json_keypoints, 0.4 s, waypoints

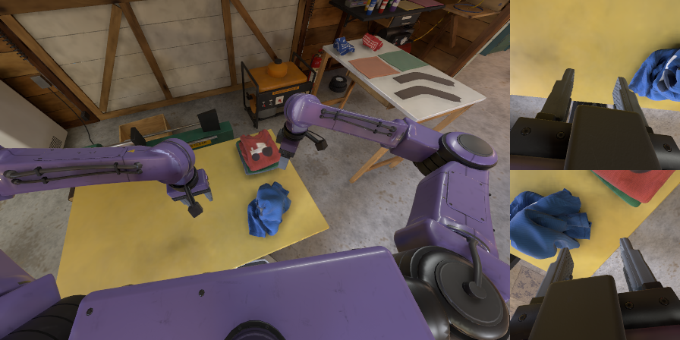R 462 -168 188, 0 5 -100, 86 -51 -3, 63. L 343 131 197, 2 0 -100, 17 -99 0, 53. Base. Head -8 58. Camera 119 -9 687, 53 -7 -85, -14 -99 0
{"right": {"points": [462.5, -174.8, 308.0, 426.5, -147.1, 189.4, 497.7, -189.6, 186.9]}, "left": {"points": [340.6, 131.5, 316.6, 349.0, 95.6, 196.8, 337.0, 167.2, 196.5]}, "base": [0.0, 0.0, 0.000], "head": [-0.138, 1.011]}

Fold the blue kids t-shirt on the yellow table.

{"right": {"points": [466.3, -185.7, 296.3, 424.2, -171.1, 178.1, 502.2, -179.6, 175.3]}, "left": {"points": [324.8, 93.9, 298.1, 329.0, 57.4, 178.4, 320.0, 127.9, 177.7]}}
